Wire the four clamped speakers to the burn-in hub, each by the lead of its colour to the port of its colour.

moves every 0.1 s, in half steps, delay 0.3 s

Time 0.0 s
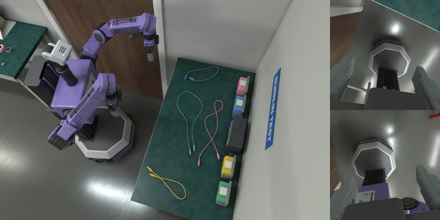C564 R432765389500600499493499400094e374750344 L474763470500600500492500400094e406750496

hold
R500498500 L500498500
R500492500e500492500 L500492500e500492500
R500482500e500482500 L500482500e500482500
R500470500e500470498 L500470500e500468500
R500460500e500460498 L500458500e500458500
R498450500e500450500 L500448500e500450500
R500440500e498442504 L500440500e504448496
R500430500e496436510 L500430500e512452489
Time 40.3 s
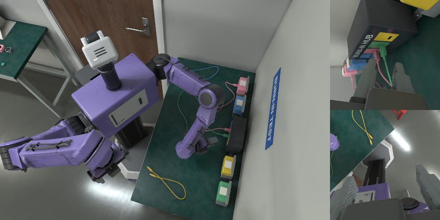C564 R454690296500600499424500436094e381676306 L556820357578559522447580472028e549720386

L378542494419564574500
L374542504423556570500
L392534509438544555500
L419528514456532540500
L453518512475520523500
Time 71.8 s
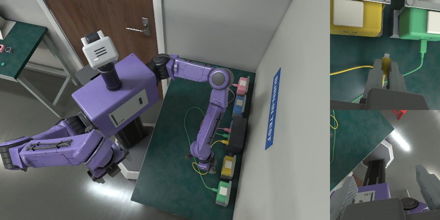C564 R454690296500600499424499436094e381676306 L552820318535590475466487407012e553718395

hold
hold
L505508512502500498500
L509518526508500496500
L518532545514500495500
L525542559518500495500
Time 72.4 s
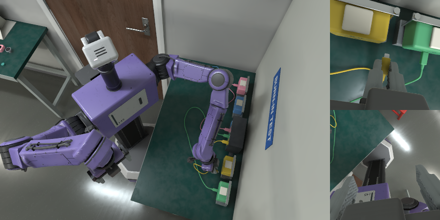C564 R454690296500600499423499436094e381676306 L554820318536590477472487405012e553718394

L529542557518500495500
L528536549516500495500
L527524529
L525512513
L520504501
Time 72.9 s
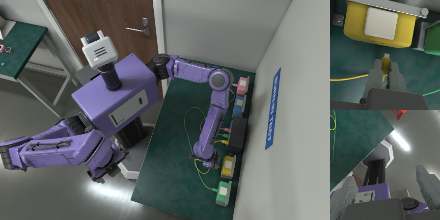C564 R454690296500600499424499436094e381676306 L558827328539591486471497404012e554719395

L516500497
L516498495500500498500
L520496493500500496500
L530498491498500492500
L539498488
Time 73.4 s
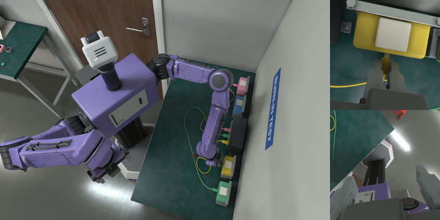C564 R454690296500600499423500436094e381676306 L562828329539591488471500404012e554720395

L541498486
hold
hold
hold
hold
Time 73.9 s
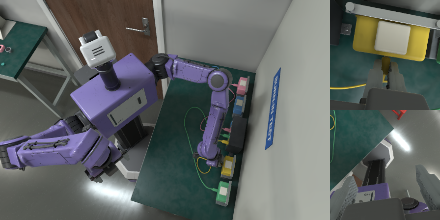C564 R452690297500600499423500436094e381676307 L563828329539591489471500404012e554721395

hold
L524500493
L514500495498500494500
L506500498498500496500
L498500500498500500500
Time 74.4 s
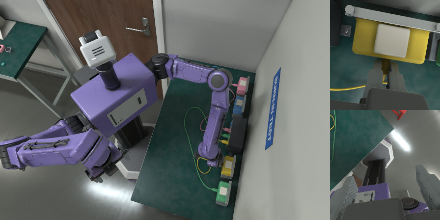C564 R453690297500600499423500436094e381676306 L563828329539591488471500404012e554721395

L496500500
hold
hold
hold
L498500500502500500516
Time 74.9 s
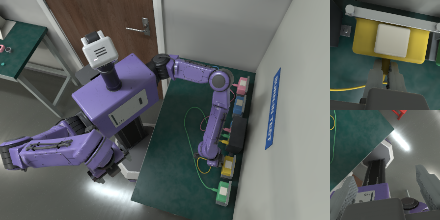C564 R455690296500600499424499436094e381676306 L563828329540591488471500404012e554720395

hold
hold
hold
hold
L500498500
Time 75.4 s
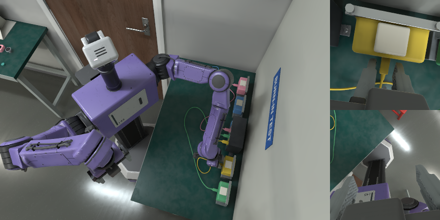C564 R454690296500600499423500436094e381676306 L563828329540591488471500404028e554720395

L498494500
L492480502
L484466507498498502500
L475452523494492506500e510472540
L468446544491482514500e519472569
L468460582483464531500
L469478616478444549500
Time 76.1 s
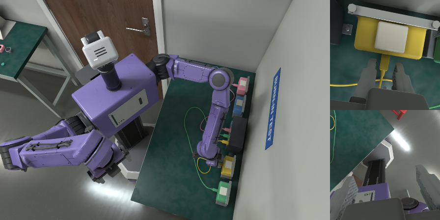C564 R454690296500600499423500436094e381676306 L561824330539591488472499404028e554717397

L473498649475426565500
L474508667477414573500
L472512677484406577500
L470510678492402578500
L464506676502400578500
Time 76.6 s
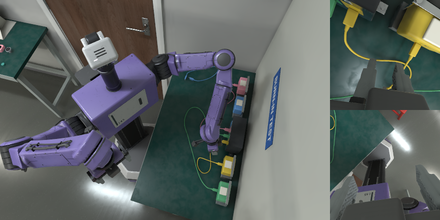C564 R454690296500600500424500436094e381676307 L556820352515598485510483402028e560719429

L460502674512400578500e372654710
L458500674523400573500
L460498678535402570500
L465498684549402564500
L467498684561404557500
